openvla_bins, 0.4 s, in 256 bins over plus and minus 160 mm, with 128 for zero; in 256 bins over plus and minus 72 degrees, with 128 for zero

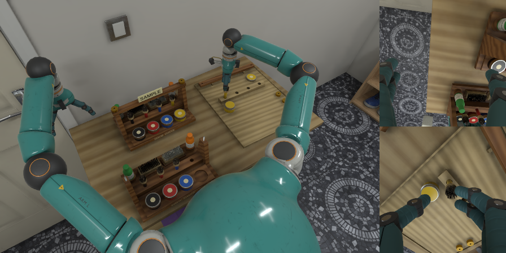R 164 -195 1149, 1 61 79, 17 -78 60, 36, tips 0 -27 146, 12 26 147, -12 26 147. L -422 -19 905, 1 61 79, 82 -46 35, 126, tips 0 75 145, 12 -74 147, -12 -74 147. Base. Camera 924, -1 -61 -79

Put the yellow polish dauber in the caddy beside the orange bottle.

135 120 135 127 128 128 73 128 128 128 128 128 128 128 128 128 128 128 128 128 128 128 255 128 128 128 128 128 128 128 128 128 128 128 128
